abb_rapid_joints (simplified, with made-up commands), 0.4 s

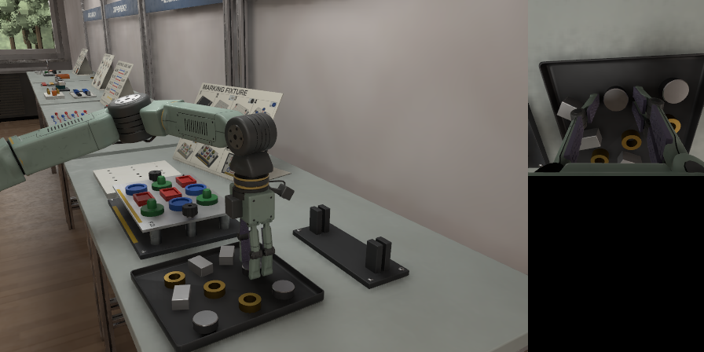R joints 4 104 91 82 76 91 -75, 632 -415 890, 0 0 -100, -18 -98 0, 54. Torso joints 613. Base. Camera 179 -1015 1305, 59 74 -31, 78 -63 0
MoveAbsJ [3.8,104.3,90.9,81.9,75.6,91.1,-75.2], v10, fine, tool0;
g_MoveTo 54.2;
Set_torso [613.5];
Set_base [0.0,0.0,0.0];

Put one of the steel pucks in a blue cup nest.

MoveAbsJ [3.8,104.3,90.9,81.9,75.6,91.0,-75.8], v10, fine, tool0;
g_MoveTo 28.1;
Set_base [0.1,-0.2,0.0];
